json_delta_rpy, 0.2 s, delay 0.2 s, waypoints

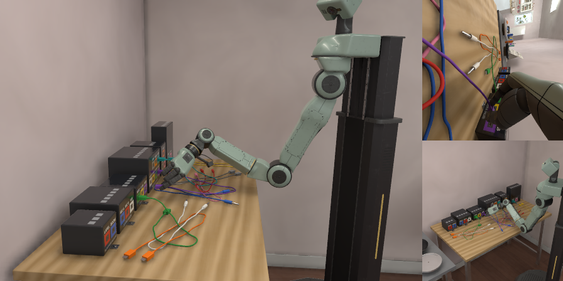R 694 -162 58, 69 -22 -69, 34 94 5, 4, tips 18 41 148, 21 74 150, 8 54 76, -14 52 68. Base. Camera 963 1182 525, -32 -93 -20, -95 32 1

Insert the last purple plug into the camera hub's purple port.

{"arm": {"position": {"x": 16.6, "y": -6.3, "z": -7.6}, "rotation": {"roll": -0.1, "pitch": -0.3, "yaw": 0.0}, "grip": 0.00, "thumb": {"thumb_x": 3.2, "thumb_y": 19.5, "thumb_z": -6.8}, "index": {"index_x": 3.2, "index_y": -20.0, "index_z": -7.0}, "middle": {"middle_x": 0.0, "middle_y": 0.1, "middle_z": 0.0}, "ring": {"ring_x": 0.0, "ring_y": 0.0, "ring_z": -0.1}}}
